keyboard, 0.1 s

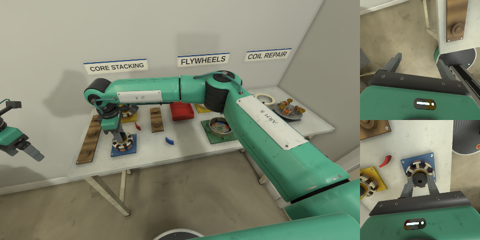R -250 448 375, 0 100 0, 18 0 -98, 37. L -522 409 257, 0 100 0, 98 0 -19, 97. Base. Camera 1321, 0 69 72, 100 0 0

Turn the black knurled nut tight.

R> e13 x3
